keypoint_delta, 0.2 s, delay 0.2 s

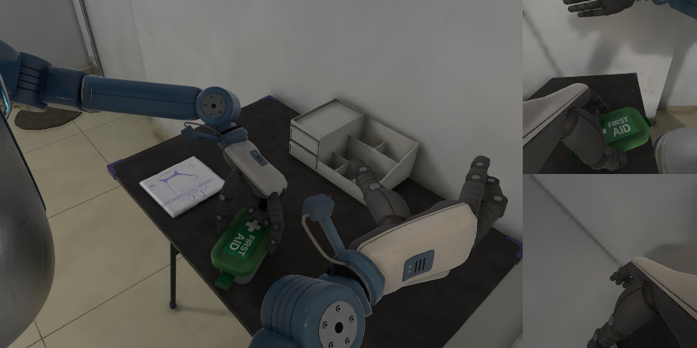R 219 371 439, 20 9 98, 97 -12 -19, 136, tips 21 -15 175, 30 148 177, 6 149 178, -18 150 173, -40 147 146. L -30 661 569, -18 90 -39, -90 1 44, 63, tips 20 -9 177, 21 -122 178, 9 -64 89, -14 -60 79, -31 -60 72. Camera 1454, 0 65 76, 100 0 0

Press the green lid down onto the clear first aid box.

R500500500 L500503500495499502504499498t500502500i500497500m500500500r500500500l501500500
